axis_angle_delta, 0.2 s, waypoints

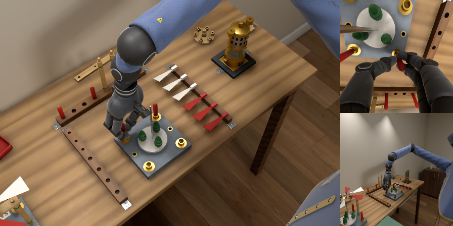R 699 110 928, 3 11 -99, 9 99 12, 0, tips 0 -10 176, 15 12 178, -15 11 178. Base. Camera 192 506 1972, 35 -42 -84, -76 -64 0

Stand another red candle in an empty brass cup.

position: 0.0 0.0 -0.7; thumb: 0.0 0.5 -0.2; index: 0.0 -0.3 -0.1; middle: 0.0 -0.5 -0.2
base: 0.0 0.0 0.0
